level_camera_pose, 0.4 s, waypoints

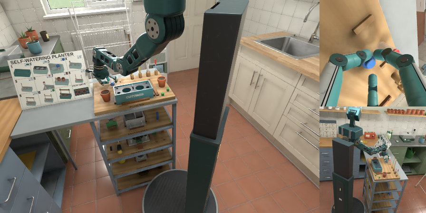R -378 603 1102, 13 84 53, 66 -47 59, 32, tips 0 -11 152, 9 5 153, -45 26 152. Base. Camera 661, -3 61 79, 100 4 0
R405651525513584553566453559032t500500500i500500500m500500500 B500500500

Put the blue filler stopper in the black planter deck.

R405654526513584553566453559032m501500500
